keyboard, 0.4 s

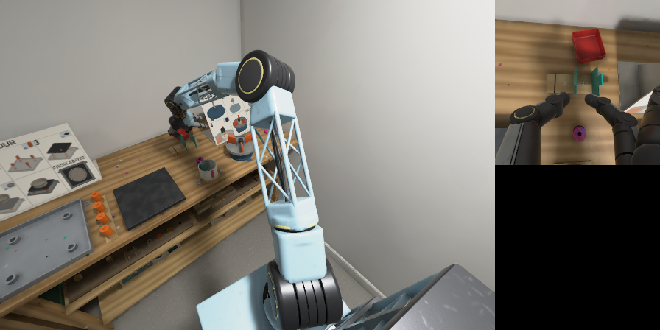R -352 606 882, -24 87 43, 81 -7 59, 25, tips 0 -25 176, 30 125 157, 0 23 178, -30 125 157. Base. Camera 757, 0 70 72, 100 0 0

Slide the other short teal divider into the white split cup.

> a11 f10 w17
